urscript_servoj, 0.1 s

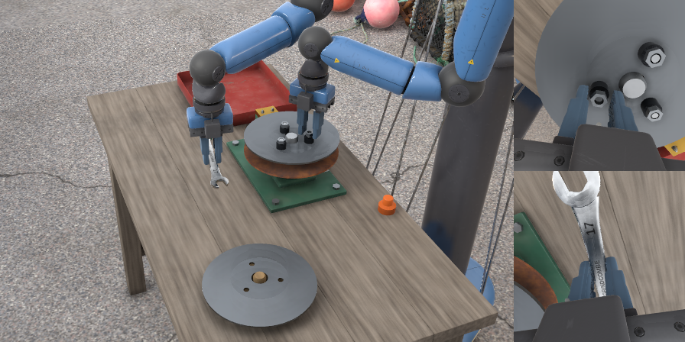R joints -22 37 49 0 -86 -59, 599 -10 134, -1 0 -100, 99 -17 -1, 17. L joints -40 0 104 0 -104 79, 352 -15 145, 0 0 -100, 63 -78 0, 27. Torso joints 805. Base. Camera 971 1186 994, -30 -75 -58, -93 37 1
servoj([-0.3773, 0.6402, 0.8499, 0.0012, -1.4972, -1.0216]) # right
rq_move(209) # right
servoj([-0.7054, 0.0054, 1.8130, -0.0006, -1.8162, 1.3868]) # left
rq_move(182) # left
set_torso([0.805])
set_base([0.000, 0.000, 0.0000])

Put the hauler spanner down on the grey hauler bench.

servoj([-0.3772, 0.6394, 0.8528, 0.0015, -1.4990, -1.0216]) # right
rq_move(255) # right
servoj([-0.7041, 0.0063, 1.8127, 0.0006, -1.8170, 0.8891]) # left
